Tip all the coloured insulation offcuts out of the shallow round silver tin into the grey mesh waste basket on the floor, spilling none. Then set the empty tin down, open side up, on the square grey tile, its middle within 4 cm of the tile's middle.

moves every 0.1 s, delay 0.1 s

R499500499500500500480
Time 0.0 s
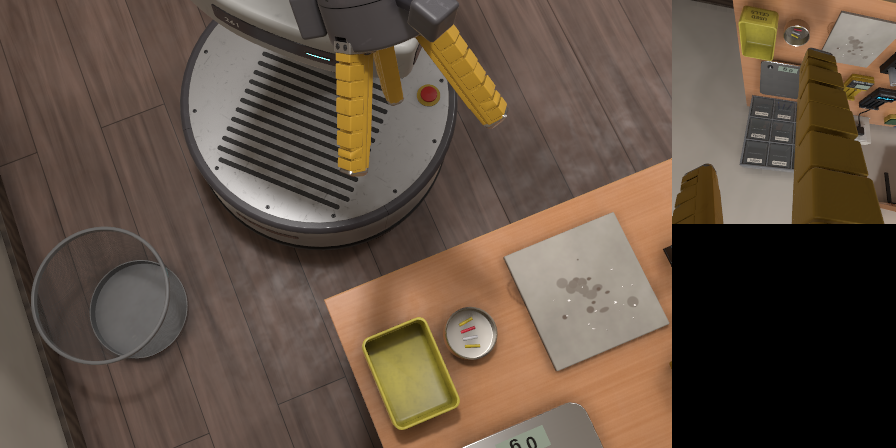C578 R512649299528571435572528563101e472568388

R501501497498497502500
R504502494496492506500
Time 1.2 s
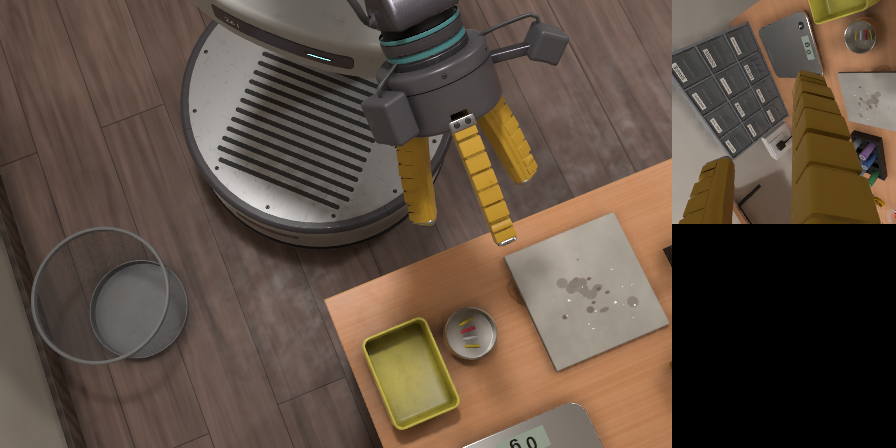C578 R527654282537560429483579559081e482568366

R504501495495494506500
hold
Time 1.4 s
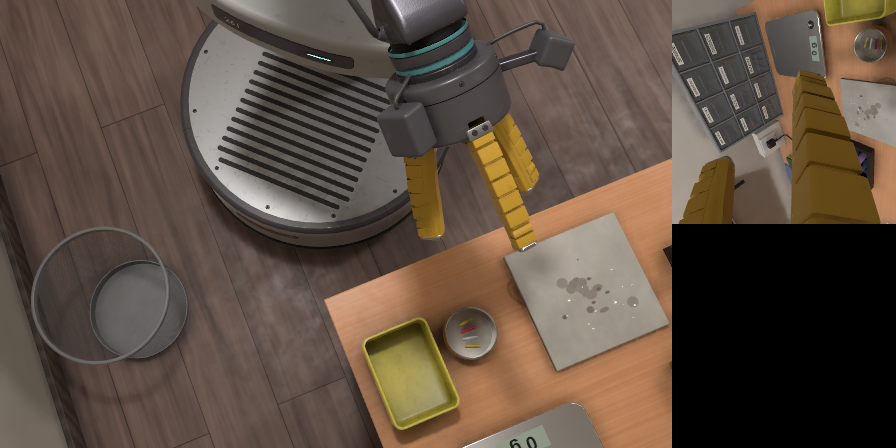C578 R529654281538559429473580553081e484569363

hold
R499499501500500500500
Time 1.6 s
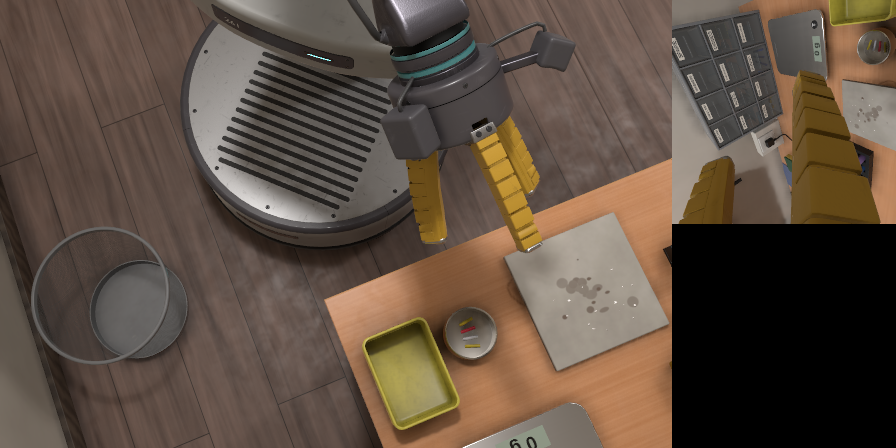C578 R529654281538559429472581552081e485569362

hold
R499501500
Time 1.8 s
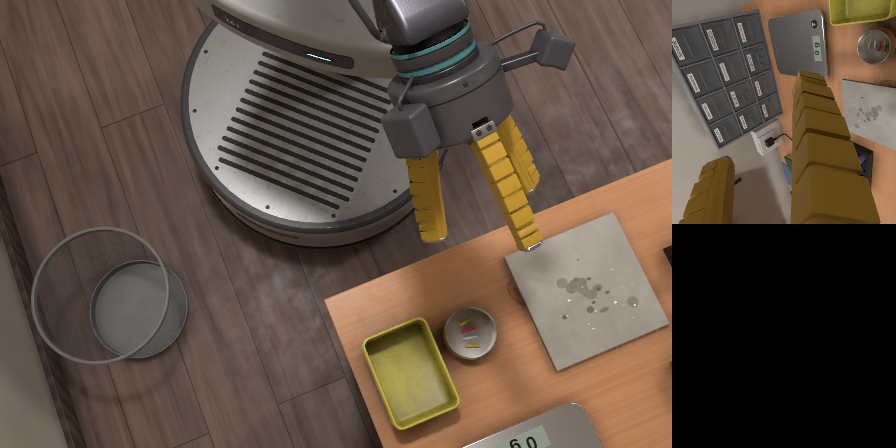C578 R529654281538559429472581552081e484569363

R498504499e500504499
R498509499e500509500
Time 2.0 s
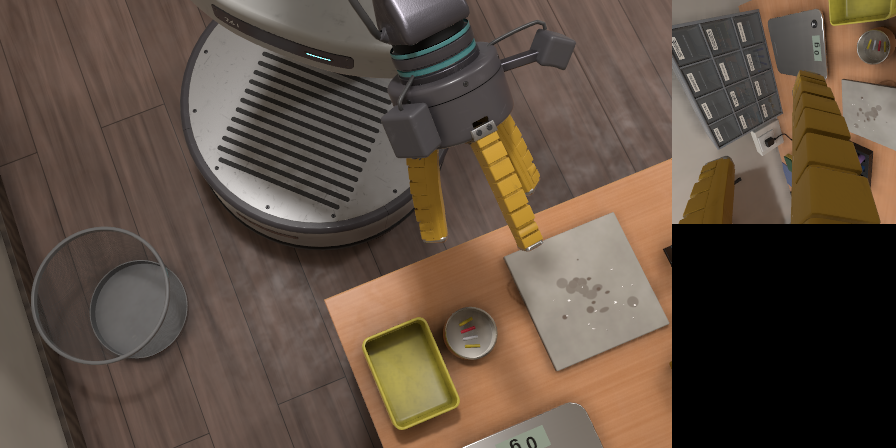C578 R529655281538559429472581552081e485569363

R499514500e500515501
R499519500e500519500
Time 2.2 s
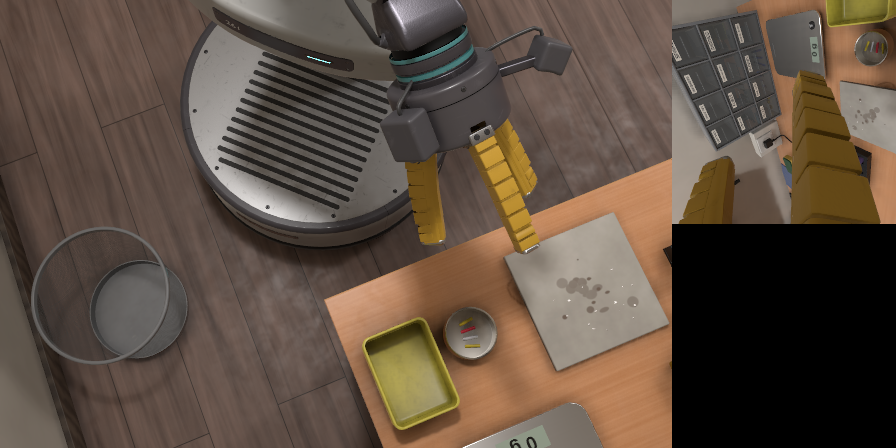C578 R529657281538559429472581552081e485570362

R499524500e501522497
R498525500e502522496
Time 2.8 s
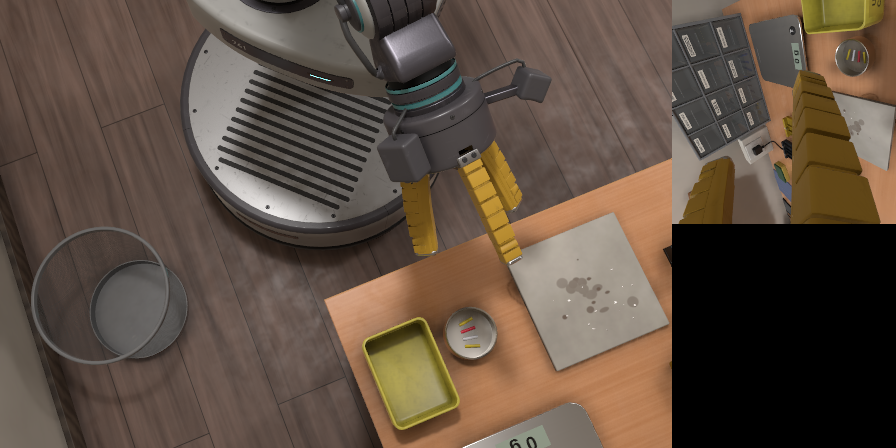C578 R529672281538559429472581552081e485584361

R499521500e500521499
R499521499e500521499
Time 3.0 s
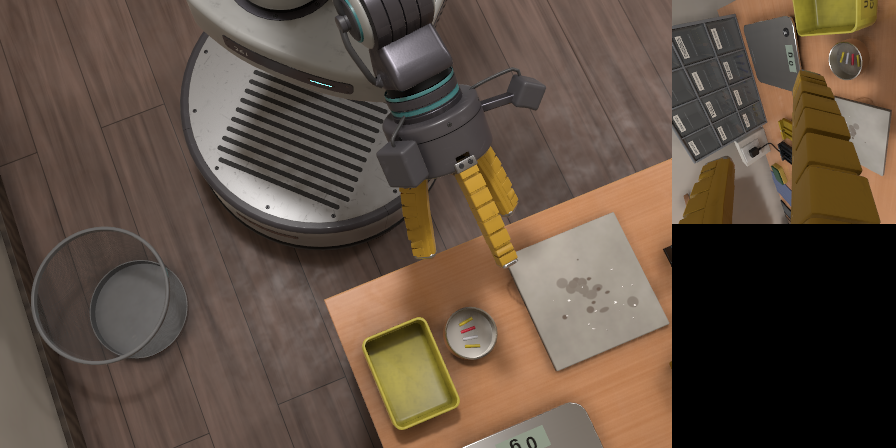C578 R529677281538559429472581552081e485588361

R499521499e500521499
R498520500e500521500
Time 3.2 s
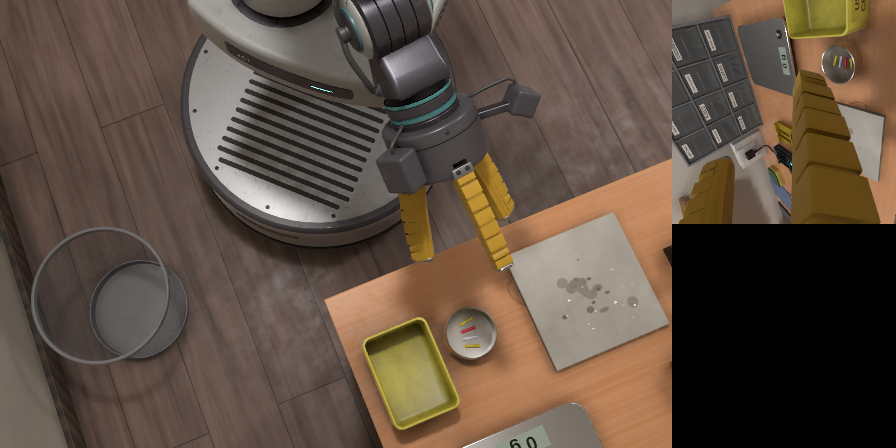C578 R529681281538559429472581552081e485593361

R498519500e500520501
R499518500e499520501
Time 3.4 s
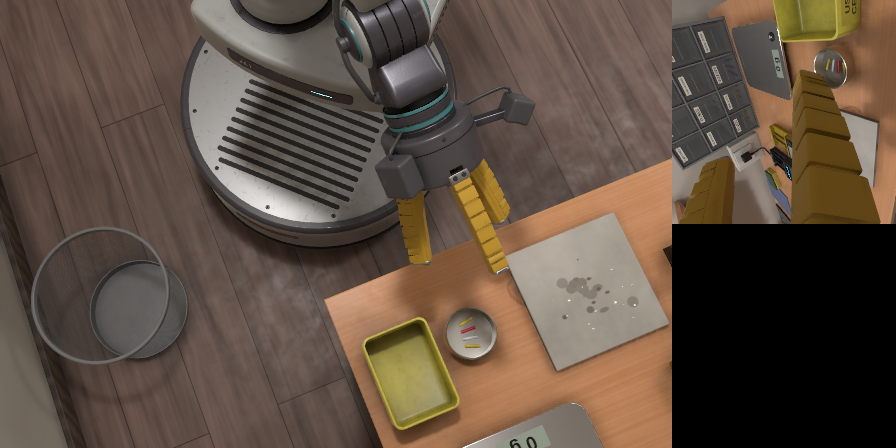C578 R529686281538559429472581552081e485597361

R499519500e500520501
R499520500e500520500
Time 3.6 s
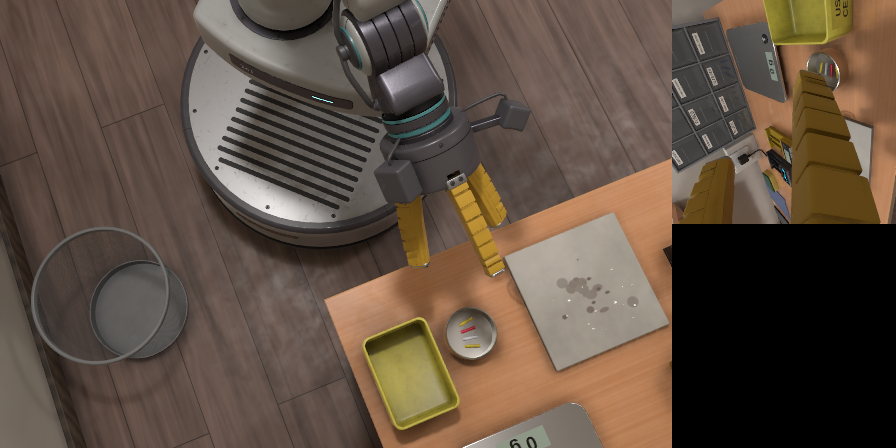C578 R529691281538559429472581552081e485604361

R499521500e500520499
R499518499e499520501
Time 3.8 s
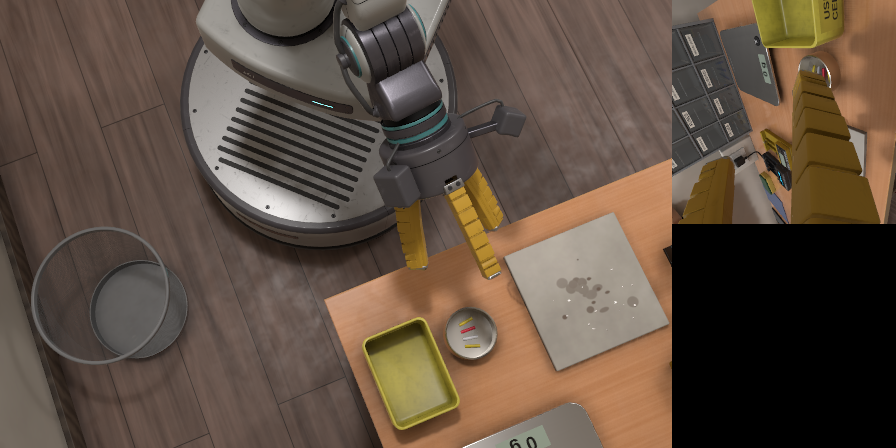C578 R529694281538559429472581552081e485606361

R499513499e497519506
R499507500e497512505
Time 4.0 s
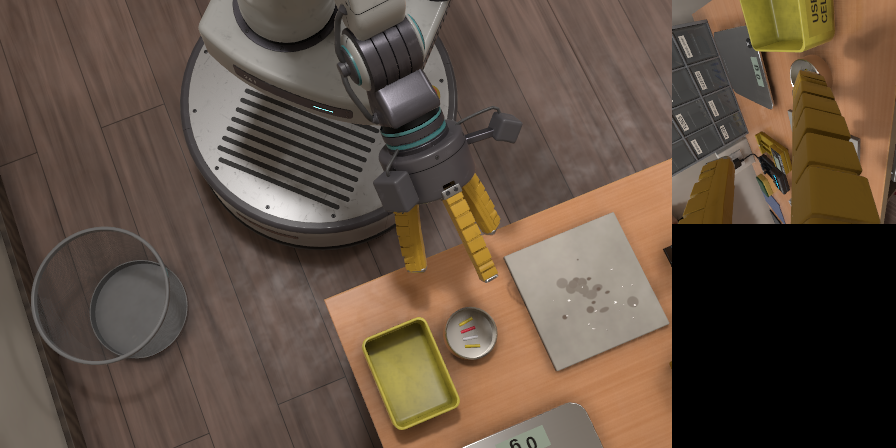C578 R529698281538559429472581552081e485611361

hold
hold
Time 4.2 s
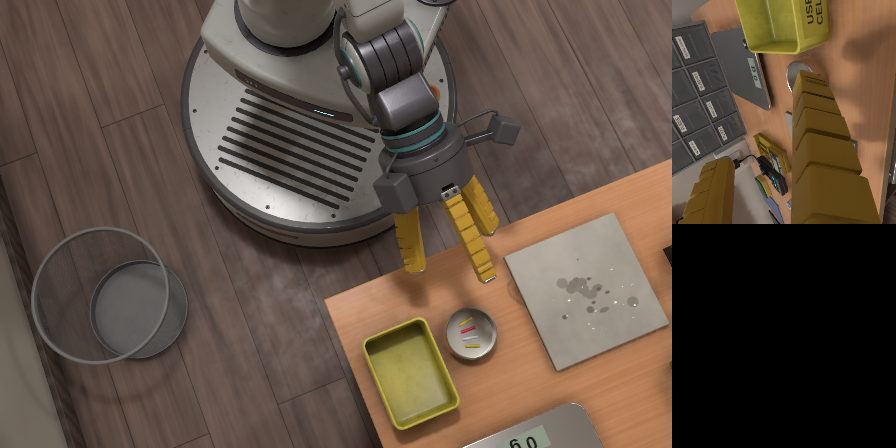C578 R529699281538559429472581552081e484614363

hold
hold
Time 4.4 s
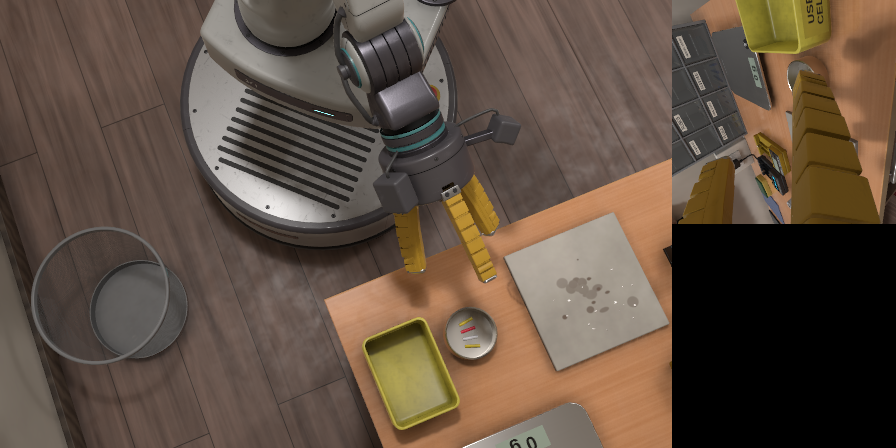C578 R529699281538559429472581552081e484614363

hold
R502508495
R506516489
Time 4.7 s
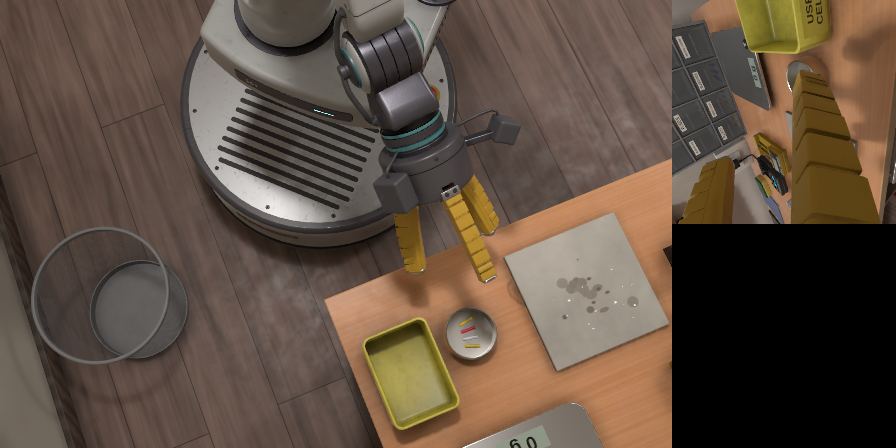C578 R529699281538559429472581552081e484614363

R510523482
R512526477
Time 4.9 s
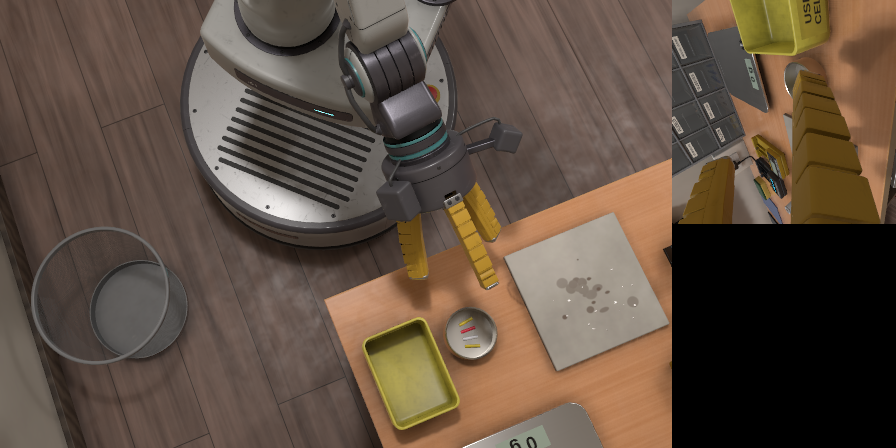C578 R530703279538559429472581552081e487615358

R512527476
R511524479
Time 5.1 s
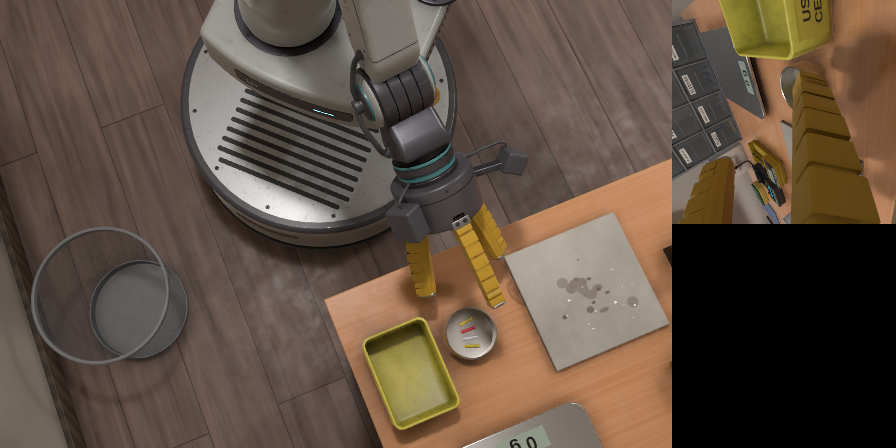C578 R533708274538559429472581552081e491618350

R507519486
R505514491500499500500
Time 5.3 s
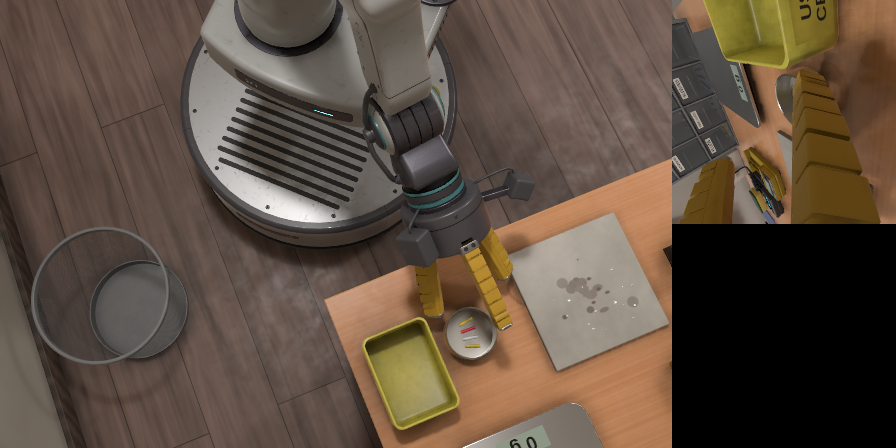C578 R536714269538559429472581552081e495621343

R509507492
R515503490500498500500
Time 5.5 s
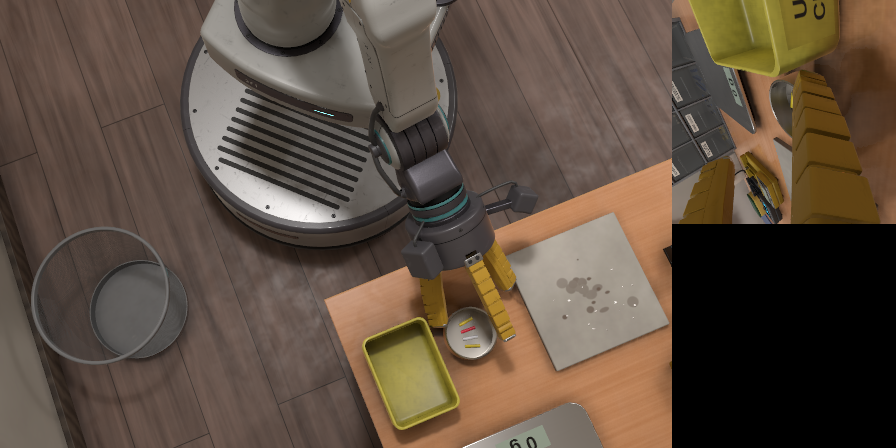C578 R537717267539559429472581552081e497624340

R518500489500497500500
R517500490
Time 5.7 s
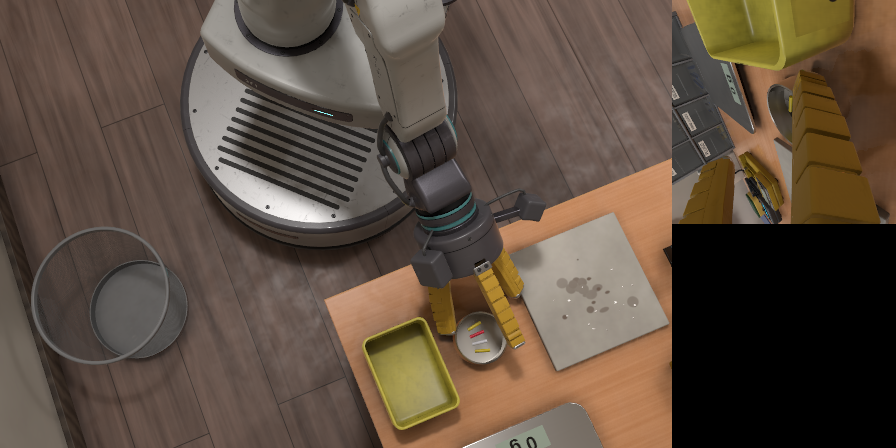C578 R540718265540559430471581551081e499625338

R510499494
R503499497
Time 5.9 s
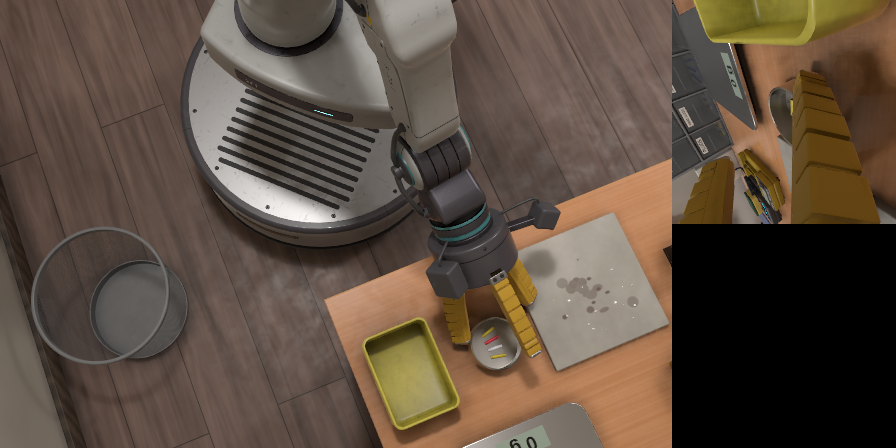C578 R544718262541559430470581551081e501626336

R497499494
R493500489499502500500
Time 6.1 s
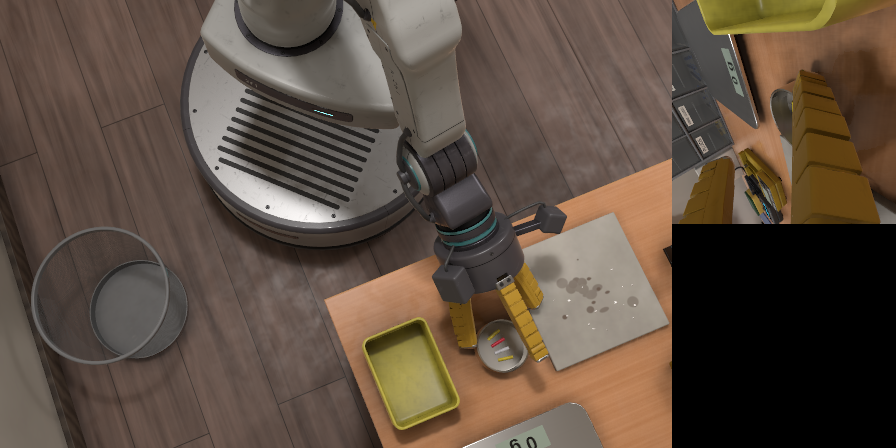C578 R545718261541559431470581551081e501627336

R492500488
R494500489500502499460
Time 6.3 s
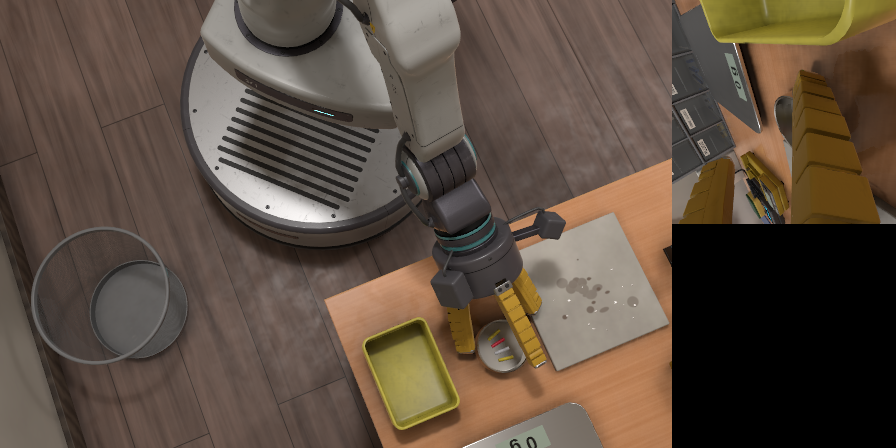C578 R544718259540559430470581551081e501627335

R496502493500502499460
R498503496500501500460
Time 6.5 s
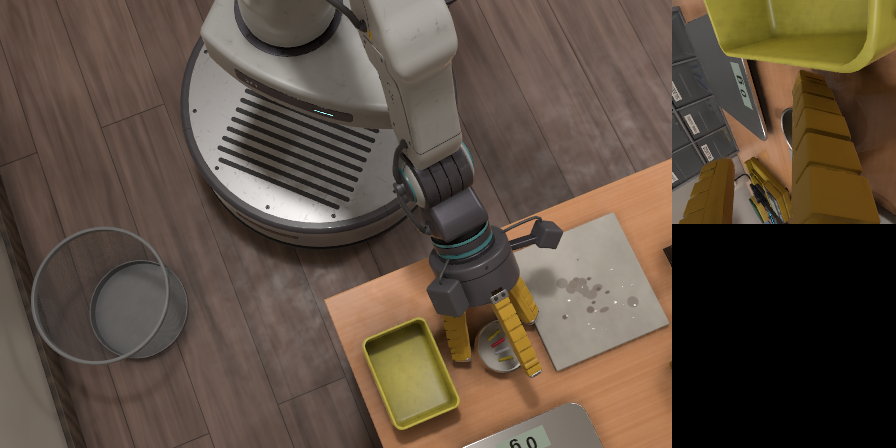C578 R543718257539559429471581551081e500628334

R499502498
hold
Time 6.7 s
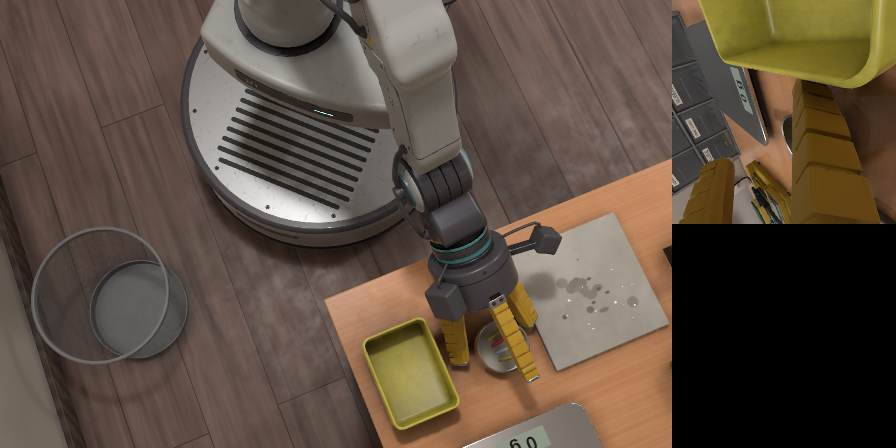C578 R543719256539559429472581551081e501628333

R499500500500500500460
R499499500500500500460
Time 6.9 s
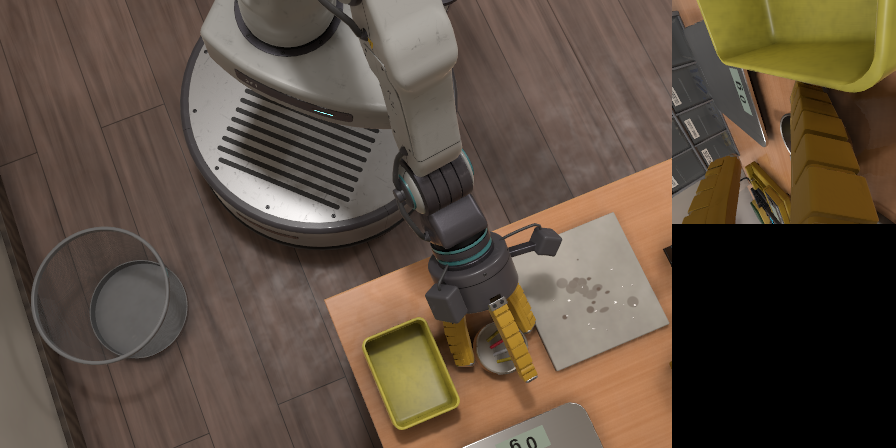C578 R543719256539559429472581552068e501629333

R499499500500500500460
R500500500500500500460
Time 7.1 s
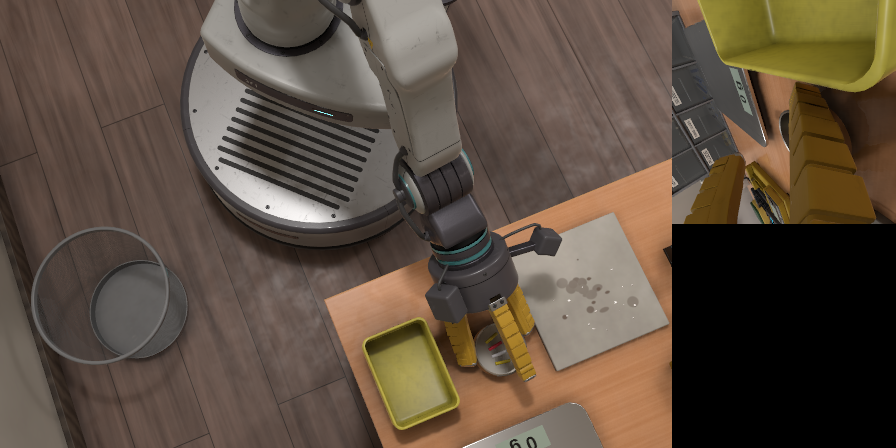C578 R543719256539559429472581552066e501629333

R500500500500500500460
R499500500500500500460
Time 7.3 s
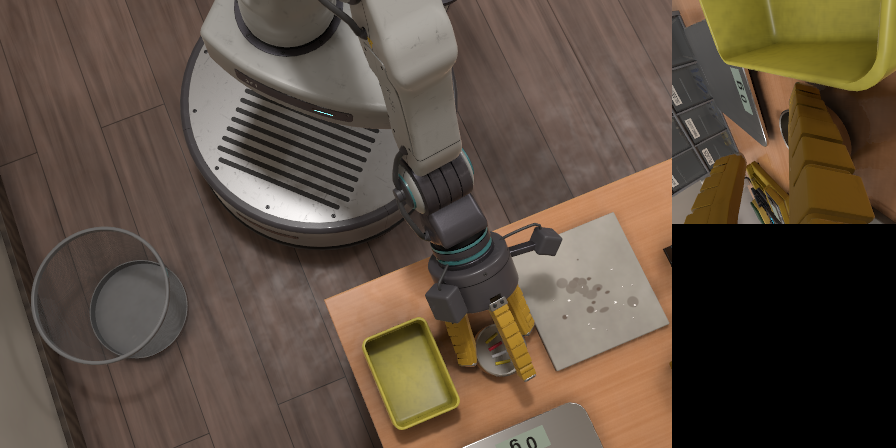C578 R543719256539559429472581551065e501629333

R499500500
hold
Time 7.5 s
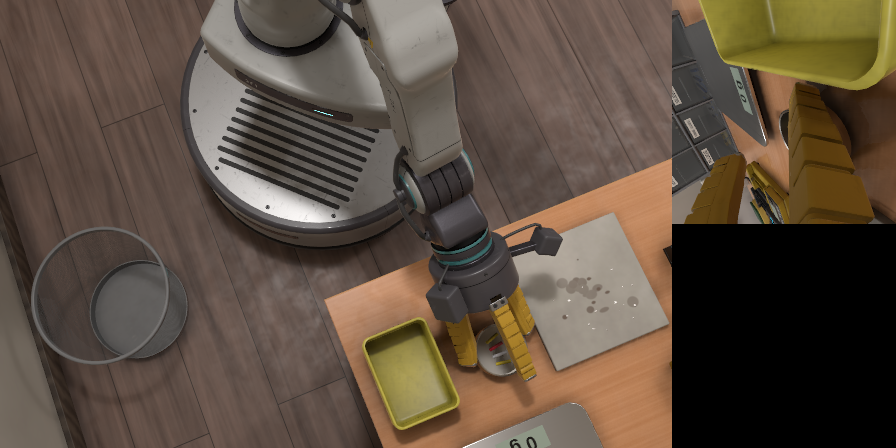C578 R543719256539559429472581551065e501629333

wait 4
R498500500
hold
hold
hold
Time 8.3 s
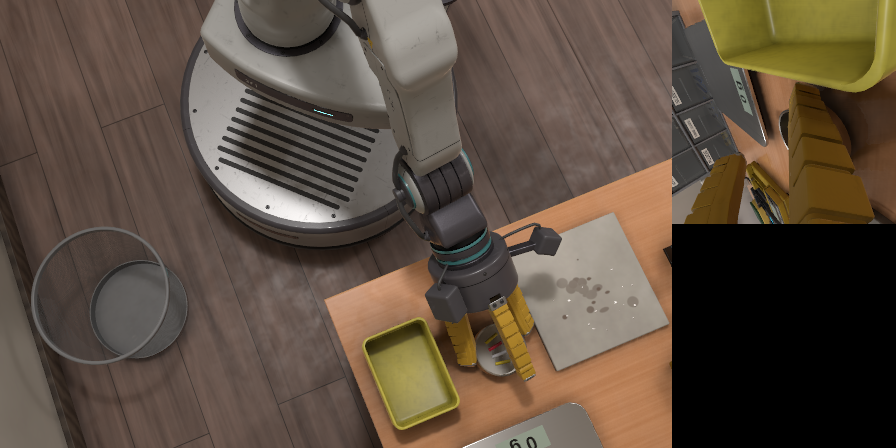C578 R543719256539559429472581551065e501629333

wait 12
R499491499
R500480499
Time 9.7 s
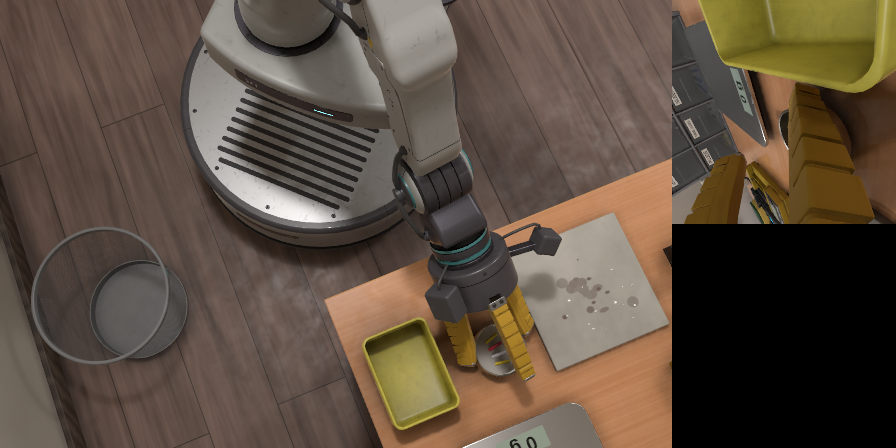C578 R543719256539559429471581552065e501629333

R500466499
R498458497
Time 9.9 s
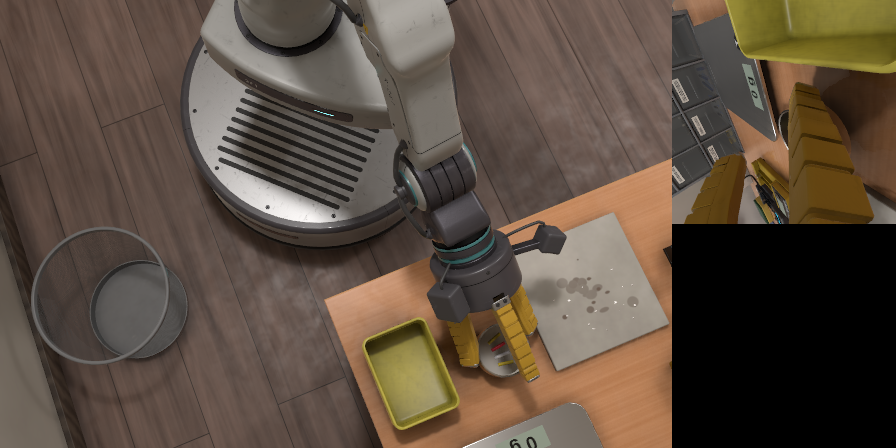C578 R543713256539559429472581551065e499627335

R486457492500503500500
R471465487500507500500
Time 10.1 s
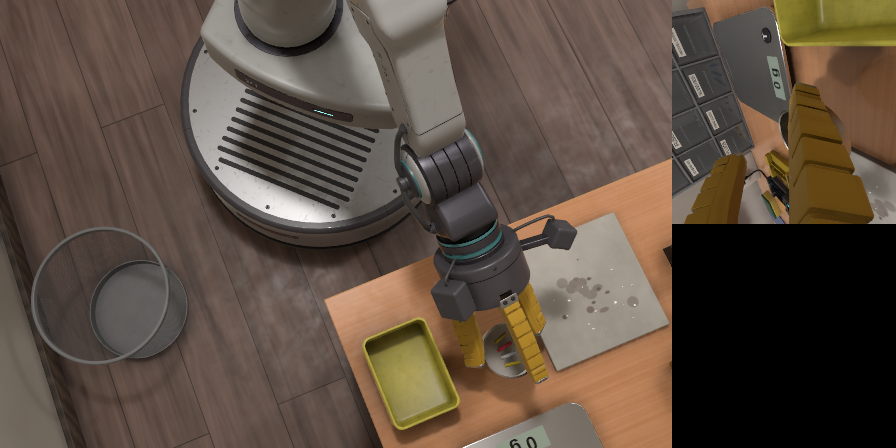C578 R542703255538559429472581552065e497623340

R457480483500509500500
R448494482500511500500
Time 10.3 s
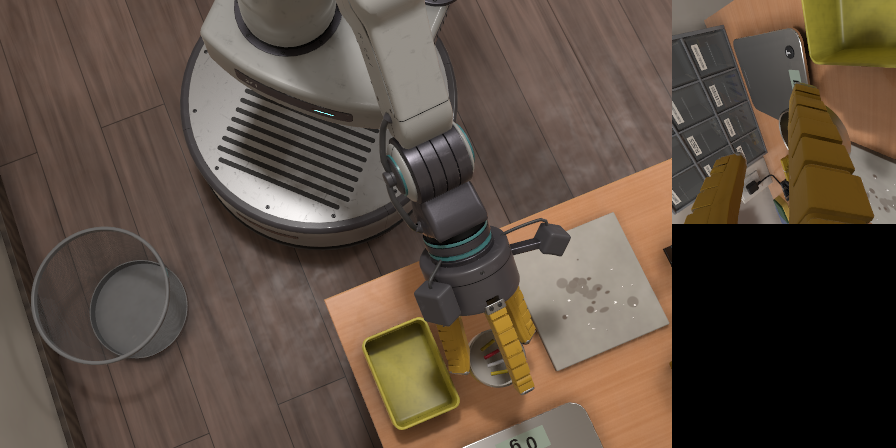C578 R535697252534559427475581553065e493621344

R444501484500512500500
R442501486500512500500
